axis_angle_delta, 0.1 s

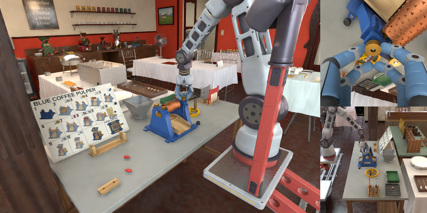R 760 -123 182, 16 -19 -97, 76 65 0, 21, tips 18 -19 147, 18 18 146, -18 8 143, -18 -8 143. Base. Camera 107 699 550, 67 -64 -38, -70 -71 -3

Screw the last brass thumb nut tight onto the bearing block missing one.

position: -0.7 -0.3 0.1; rotation: 0.00 0.00 -1.00 26.5; gripper: 0.6; thumb: 0.0 0.8 -0.3; index: -0.1 -1.1 -0.4; middle: 0.0 0.0 0.1; ring: 0.0 0.0 0.0
base: 0.0 0.0 0.0
